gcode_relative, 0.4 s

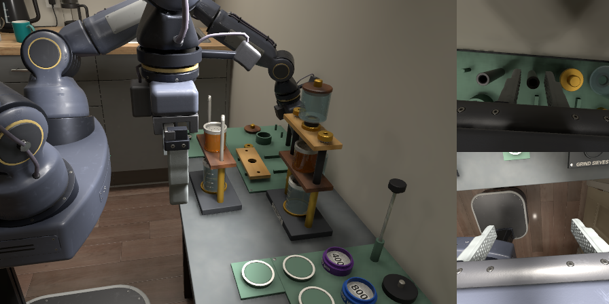R 303 -321 272, 0 0 -100, 0 -100 0, 110. L 707 158 65, 34 0 -94, -2 -100 0, 34. Base. Camera 276 -710 503, 22 86 -47, 97 -22 4

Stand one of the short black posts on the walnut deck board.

T2 G91 G1 X0.2 Y-0.4 Z-0.1 A0.0 B0.0 C0.0 S0.0
